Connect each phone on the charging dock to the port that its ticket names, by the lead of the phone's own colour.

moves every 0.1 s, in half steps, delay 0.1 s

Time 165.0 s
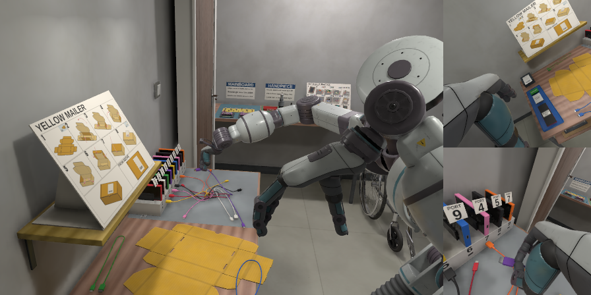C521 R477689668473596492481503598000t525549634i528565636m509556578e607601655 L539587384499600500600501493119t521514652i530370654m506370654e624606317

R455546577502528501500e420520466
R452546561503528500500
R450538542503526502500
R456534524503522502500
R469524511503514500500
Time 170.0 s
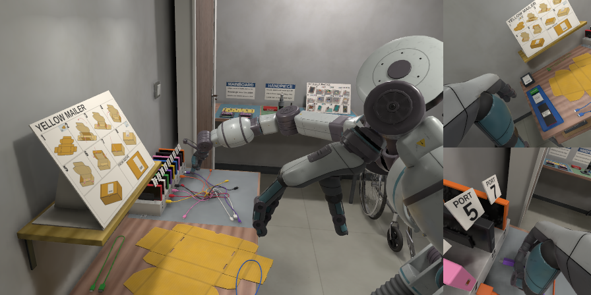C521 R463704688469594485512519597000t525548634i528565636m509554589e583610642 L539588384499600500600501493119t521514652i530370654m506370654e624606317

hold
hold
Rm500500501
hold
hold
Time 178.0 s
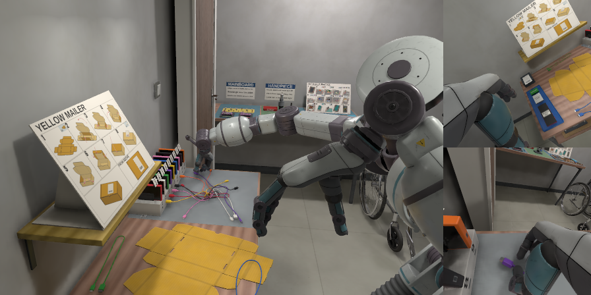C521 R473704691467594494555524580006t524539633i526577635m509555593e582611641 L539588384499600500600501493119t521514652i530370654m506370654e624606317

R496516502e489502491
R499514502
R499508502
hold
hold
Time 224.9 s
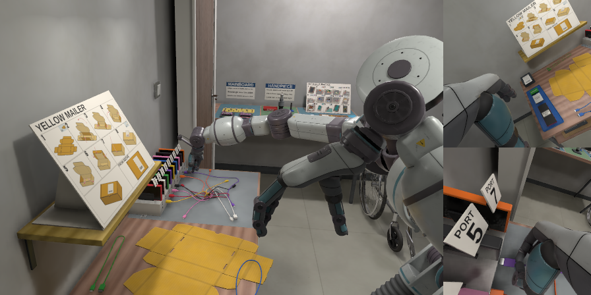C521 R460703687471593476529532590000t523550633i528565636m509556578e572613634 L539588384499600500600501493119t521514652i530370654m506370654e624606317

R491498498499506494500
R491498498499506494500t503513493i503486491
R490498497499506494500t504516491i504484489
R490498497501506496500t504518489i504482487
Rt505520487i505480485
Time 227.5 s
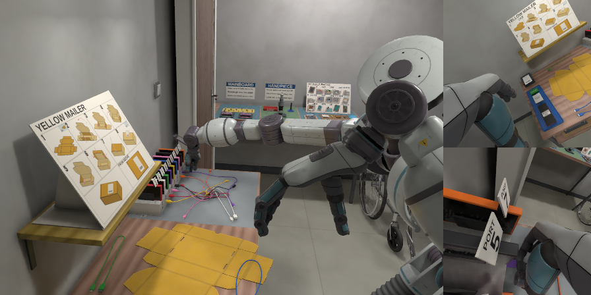C521 R457703687474594477536531588000t520551631i528568635m509554585e560616622 L539587384499600500600501493119t521514652i530370654m506370654e624606317

R504498501t505487503i499511501m499500507
R503500500t506490502i499504500
R501496498t506492502
R503488500500496500500i500498500
R506476502499492502500t505496501
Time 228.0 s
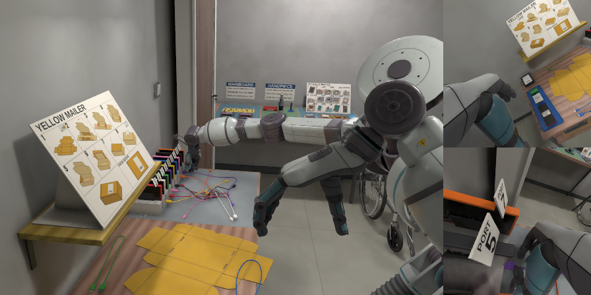C521 R458702687475594477536531588009t523537633i526579635m508554593e563615625 L539587384499600500600501493119t521514652i530370654m506370654e624606317

R519466502498488503500t501501500
R534462501498484503500t498504499
R556468500498480503500t497505499
R571476497495478503500t498499500i500503500
R580484492495478503500t499494500i499507500
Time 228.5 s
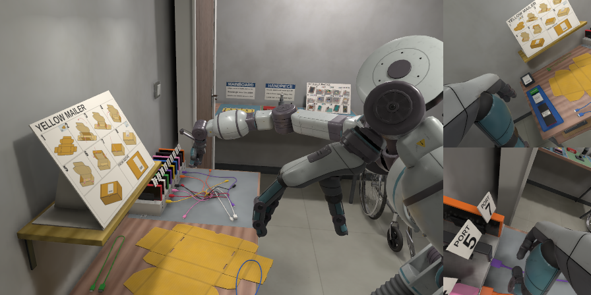C521 R466695687476593473523532592007t525538633i526577635m508554593e577607638 L539588384500600501600501493119t521514652i530370654m506370654e624606317

R575486485496480505500t500491500i499510500
R554490466496480505500t500490500i499511500
R532492446495480503500t499490503i498510503e563484526
R508494425495478503500e532486515
R495496415495478503500
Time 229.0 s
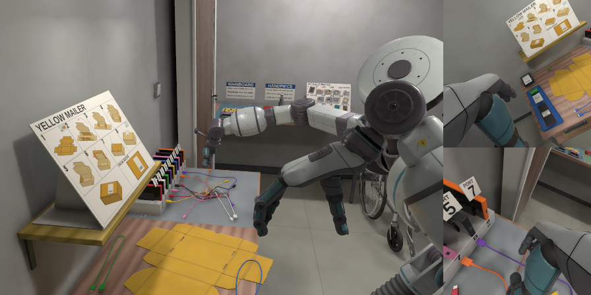C521 R480691679478592466505535593029t524524635i524593637m508554593e601603652 L539588384499600500600501493119t521514652i530370654m506370654e624606317

R489496410495480503500i500501500
R489498410496480502500
R489498410498480503500
R488498412496480505500
R482500425495482503500
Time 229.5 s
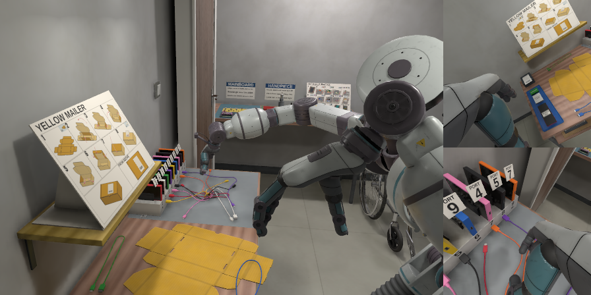C521 R478691655482590461487537592031t523522636i524594638m508554593e604602653 L539588384500600500600500493119t521514652i530370654m506370654e624606317

R473500443496486502500e476496492
R461506469
R451508492
R446510504
R447510507
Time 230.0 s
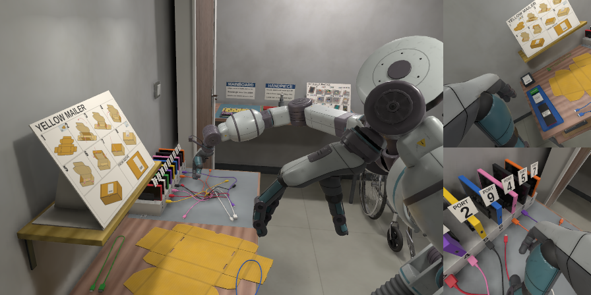C521 R471691645484589457479539590031t523522636i524594638m508554593e597602651 L539588384499600500600501493119t521514652i530370654m506370654e624606317

R448510508
R452508506502500501500
R464506504
R478502503
R490502503
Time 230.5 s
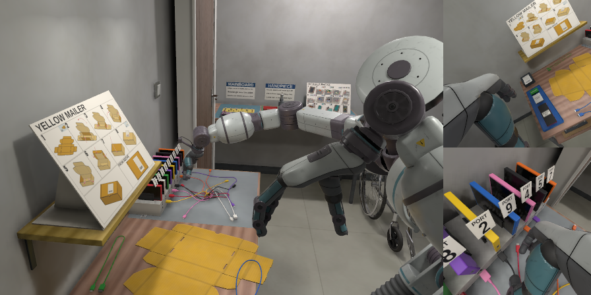C521 R457694647484589457479539589031t523522636i524594638m508554593e585605644 L539588384499600500600501493119t521514652i530370654m506370654e624606317

hold
hold
hold
R500502497t500498503i500501503
R497504495502500501500t497495509i498505508
R493506489504500501500t497494511i498502509
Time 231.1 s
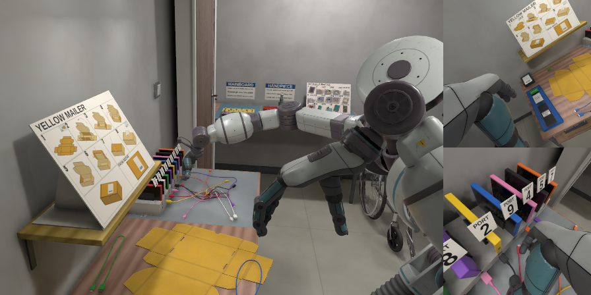C521 R457694647484589458479539590032t523522637i524595639m508554593e584605643 L539588384499600500600501493119t521514652i530370654m506370654e624606317

R490508487506500502500i498504507
R488508486506500502500t498499503
R490510487506500502500t500501500
R491510488504500501500t501501500
R495514491504500501500t501498500
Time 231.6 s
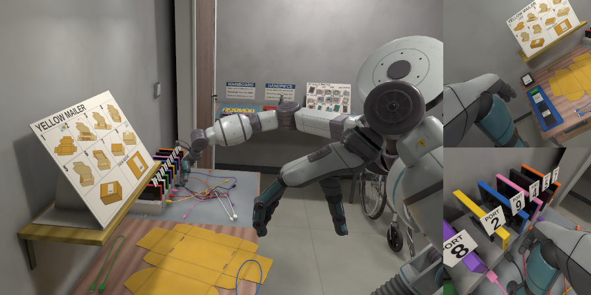C521 R454696644482591462478534591041t520517648i521601649m508554593e582606642 L539588384499600500600501493119t521514652i530370654m506370654e624606317

R498516496
R500518500
R500516500
R498516499
R498514499
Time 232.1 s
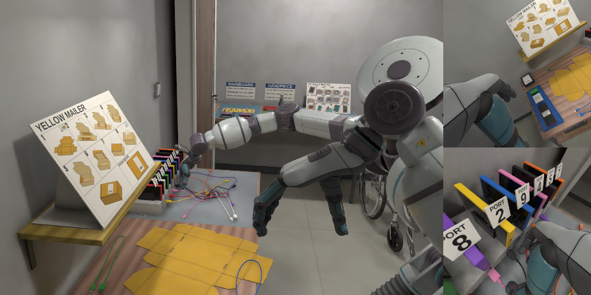C521 R454700643482591463478533592042t521515648i521601649m508554593e581607641 L539588384499600500600501492119t521514652i530370654m506370654e624606317

R500512500
hold
hold
Ri500502501
hold
Ri500503501
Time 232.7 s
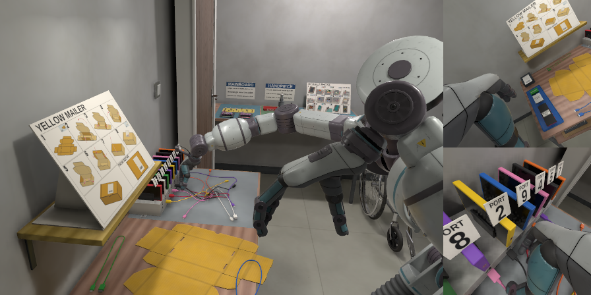C521 R453701643481591464478532592042t521515648i522600649m508554593e580608641 L539588384499600500600501492119t521514652i530370654m506370654e624606317

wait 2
R501508498i500503501
R506504499i500504501
R513502503e509494507
R525502507e517490514
R535502510i498503500
R541502512
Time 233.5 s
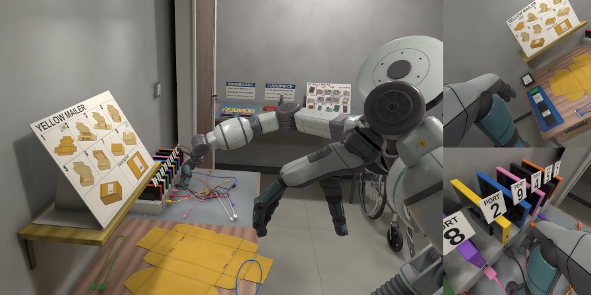C521 R457701643482591464478532592042t521515648i522601650m508554593e582607642 L539588384500600501600501493119t521514652i530370654m506370654e624606317

R543504513
R543502513
R540498511
R533492510
R518478506i500500499
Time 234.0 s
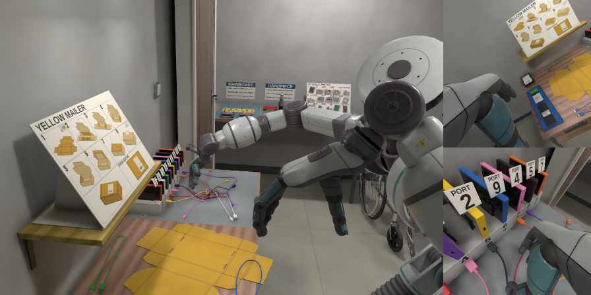C521 R467701646482591464478532592044t521515648i521603650m508554593e592605648 L539588384499600501600501492119t521514652i530370654m506370654e624606317

R504464501i500498500
R497464498
R497474498
R497488500i500499500
hold
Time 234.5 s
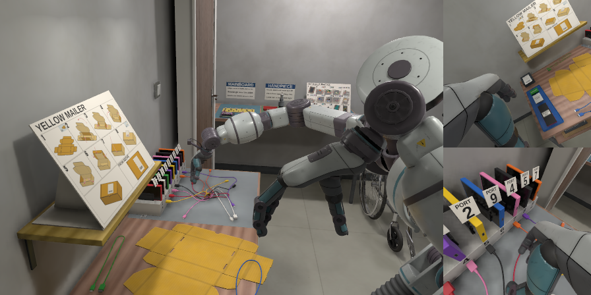C521 R468693647482591463478532592043t521515648i521602650m508554593e595603650 L539588384499600500600501493119t521514652i530370654m506370654e624606317

hold
hold
R501500493500496500500t501502498i501498497
R500500484503492500500t502506491i502495492
R499498469506486499500t503509486i503493487
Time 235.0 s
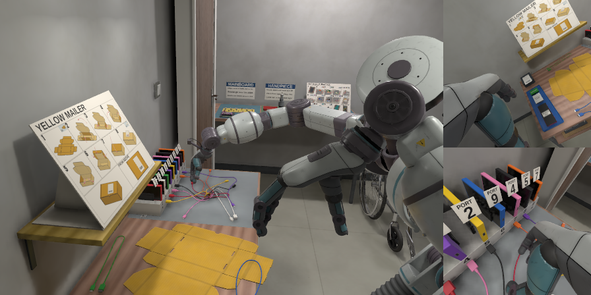C521 R468693646483591463476532592040t522516646i522599648m508554593e595603650 L539588384499600500600501493119t521514652i530370654m506370654e624606317

R497498452507478501500t502509488i502492489
R496500436510470500500t501509494i502491494e492492497
R495500428512466501500t500509499i501490499e492490497
R496498424512464501500i501490500
R498500425512464501500t500504500i501495500
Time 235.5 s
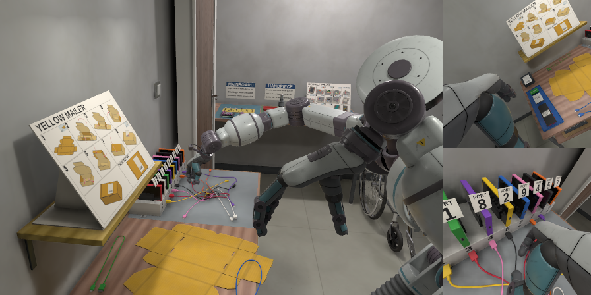C521 R467693632490594468455525586017t524531634i525584636m508554593e594602649 L539588384500600500600500493119t521514652i530370654m506370654e624606317

R495498425512464501500t500504500i501495500
R496500424512464501500t500506500
R495502425512464501500t501502498i501493497m501500499
R496504431512464501500t500497500i500499500m500501500e482494491
R496510436510464503500t500499500
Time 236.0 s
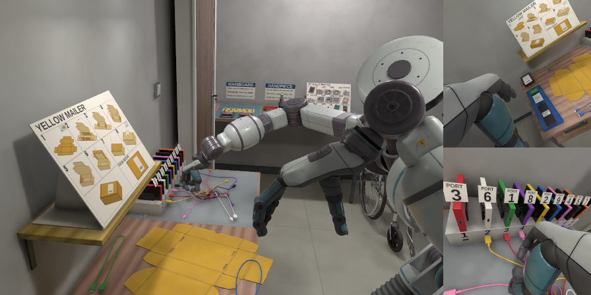C521 R467693612498597477429515569007t524537633i527576634m509554592e591602648 L539588384499600500600501493119t521514652i530370654m506370654e624606317

R497514442509464505500t500501500i500499500
R498520448509464505500t501511496i502490495m500500497
R498520450508464506500t500501500i500501500m501500500
R499522453508466506500t500500501i499504502m500500501
R498518458508470506500
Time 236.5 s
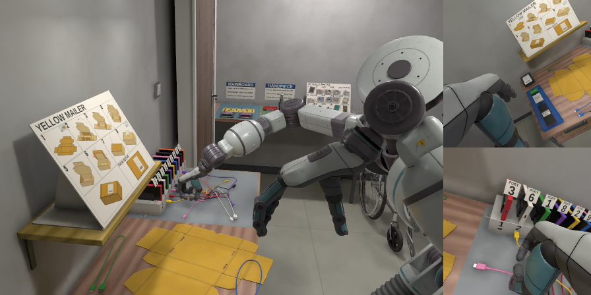C521 R467697600500599485412507546001t525542631i528572633m508555591e588602646 L539588384500600500600501493119t521514652i530370654m506370654e624606317

R497514468505478507500
R499510479502486504500
R500506490502492501500
R500502497
hold
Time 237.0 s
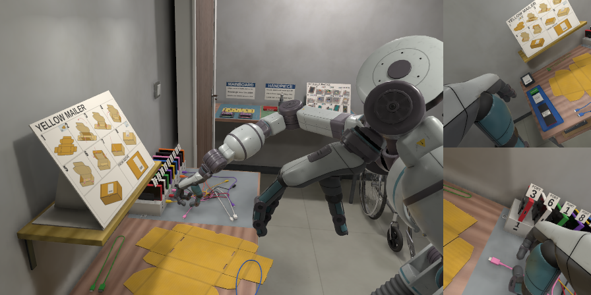C521 R466701592499599490404502529006t525539633i526577635m508555593e586604645 L539588384499600500600501493119t521514652i530370654m506370654e624606317

hold
R498504493
R495508486499502502500
R493514477500502503500e485504490
R492518471500502503500e481508488
R492520471e481510488
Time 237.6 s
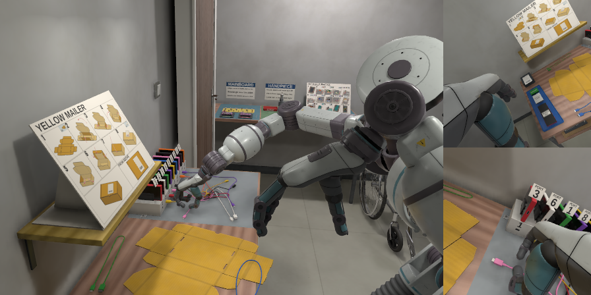C521 R465702590498599490405501530006t525539633i526577635m508555593e584605644 L539588384499600500600501493119t521514652i530370654m506370654e624606317

R495522481e487512490
R498522493e492508494
R500518497
R501516498
R497506498t499502500i500498500
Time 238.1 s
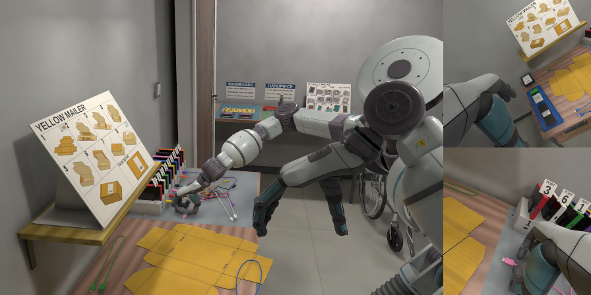C521 R464708586498599490405501530006t525539633i526577635m508555593e581607641 L539588384500600500600500492119t521514652i530370654m506370654e624606317

R498506499t500506500i501495500
R500506500t500505500
Rt500504500i500495500
Rt500502500i500495500
R500506500500500500500t500502500
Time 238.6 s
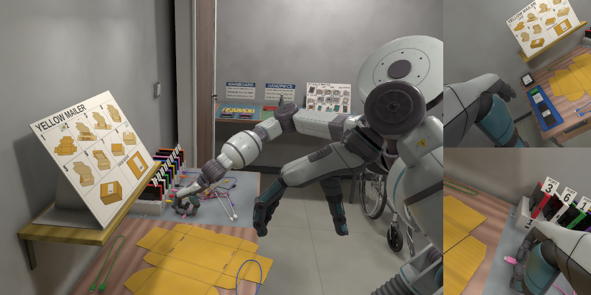C521 R464709585497599490405500530000t524545633i527572635m508555593e580608641 L539588384499600500600501493119t521514652i530370654m506370654e624606317

Rt500498500i500501500
Rt501507496i502492496m500500498
R502506501500500500500t502517491i503484490m500499496
Rt504524487i505478486
R500504500t503521488i503481488m500500496
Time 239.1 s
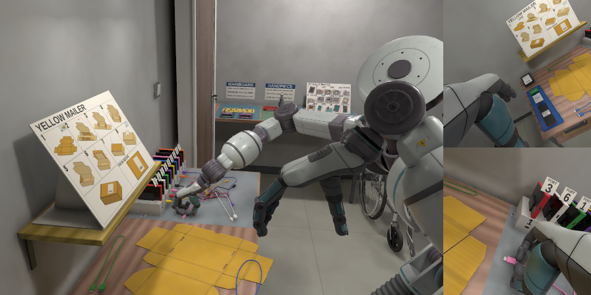C521 R464709585497599490405500530000t525549631i529566633m508555591e581608641 L539588384499600500600501492119t521514652i530370654m506370654e624606317

Rt502518490i502482490m501500496
Rt503516491i503484491m501500496
R500500500t503520489i504481488m500500496
R503496500t504522487i505479486m500500496
R511482496t504523486m500500496
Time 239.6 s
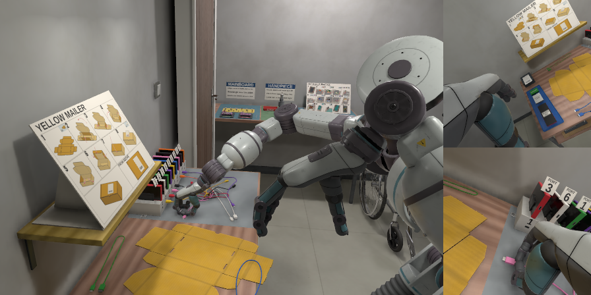C521 R464709585497599489405500530000t524550632i528565634m509554584e581608641 L539588384499600500600501493119t521514652i530370654m506370654e624606317

R522470492t503520488i504481488m500500496
R543464480500496500500t503517490i504484490m500500496
R565468475498490499500t502513493i503487493m500501497
R582480470498484499500i502488493e552486531
R589492473498480496500t503515491i503486491m500502500e553486529
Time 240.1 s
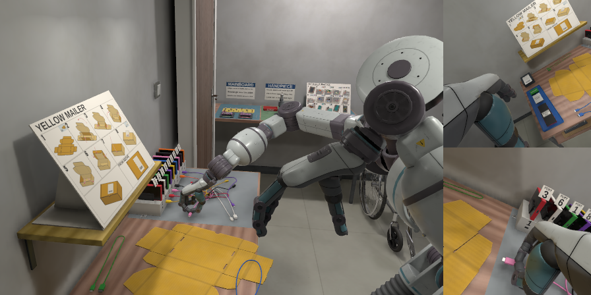C521 R473702582497599489404500527000t524550633i528565635m509555578e587606645 L539588384500600501600501493119t521514652i530370654m506370654e624606317

R588504475497476495500t503518490i503483489e555492528
R581510477497476495500t502520488i502481487e550496524
R566520481497476495500t504523486i504479485m500500501e539500518
R548522481497476498500t504525483i505477482e523498510
R526524483497476498500t504523485i505479484e508498503
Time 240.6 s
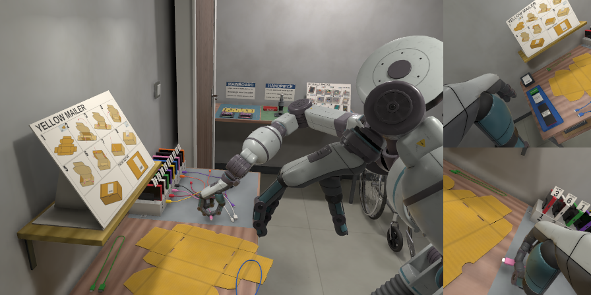C521 R494703575502599488400503508000t524550633i528565636m509556578e600604652 L539588384499600501600501492119t521514652i530370654m506370654e624606317

R513522480498478496500t503519488i504481487m500500499
R504514485498486496500t502516491i503485490m500500498
R502510491497492498500t502513492i503487492
Rt501508494i501493494m500499502
R500500500t501496498i500505498m500497509
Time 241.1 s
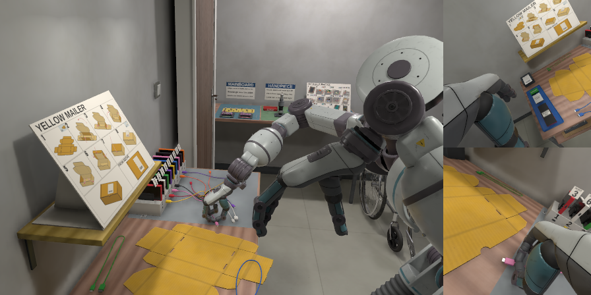C521 R498708572506599486400505492000t524550634i528565636m509556577e600604651 L539588384500600500600501493119t521514652i530370654m506370654e624606317

Rt500488500i498513500m500499514
Rt500487501i498514501m500500511
Rt500488502i499509501m500501507
Rt501493501
Rt501496500
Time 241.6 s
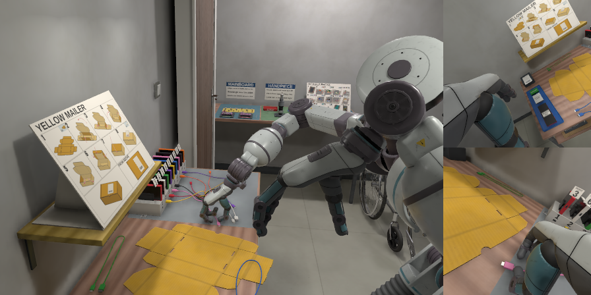C521 R498708572506599486400505492009t524537633i526579635m509554592e600604651 L539588384499600500600501493119t521514652i530370654m506370654e624606317

hold
hold
Rt501501500
hold
Rt500502500
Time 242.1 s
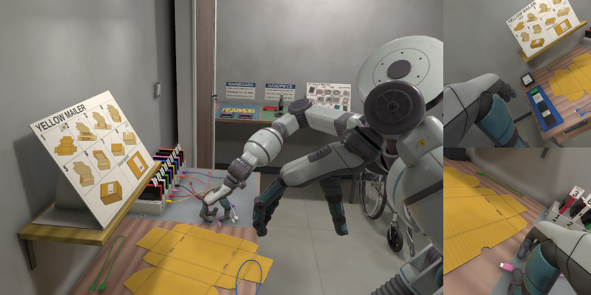C521 R498708572506599486400505492013t524534633i526580635m509555593e600604651 L539588384499600500600501493119t521514652i530370654m506370654e624606317

hold
Rt500502500
hold
hold
hold
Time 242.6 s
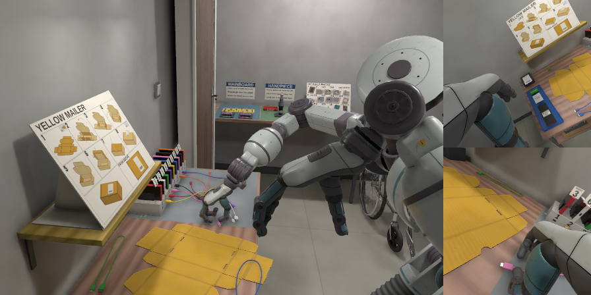C521 R498707572506599486400505492010t524537633i526580635m509555593e600604651 L539588384499600500600501493119t521514652i530370654m506370654e624606317

R500498500i500498500
R500494503t500499500i500499500
R499482507t500504498i501495498m500500498
R498472506t501511496i502490495m500499496
R492464497t501515494i502486493
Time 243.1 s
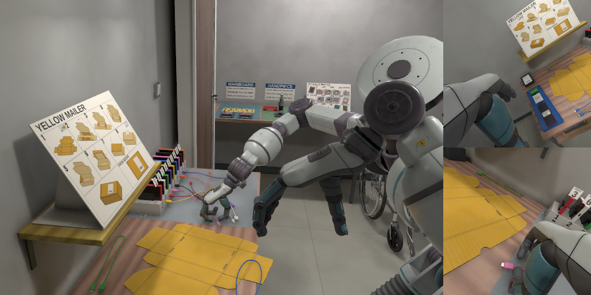C521 R498706572506599486400505492008t524537633i526577635m509555592e600603652 L539588384500600500600501493119t521514652i530370654m506370654e624606317

R489464481500502500500t500497502i499504502m500500502
R480470457497504500500t499493504
R473480433494508501500t499492504
R466486420494508501500e435502469
R465492414494508501500e428506462
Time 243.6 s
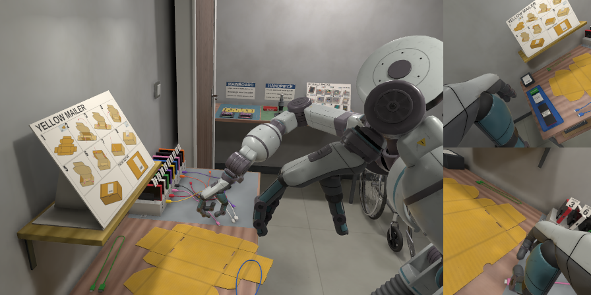C521 R494698565505598483400504495005t524540633i526577635m509554592e596602650 L539587384499600500600501493119t521514652i530370654m506370654e624606317

R462492412496508502500e430510460
R464494413495510503500e432514457
R463500415493510502500
R460498415493510502500
R460502415494508501500
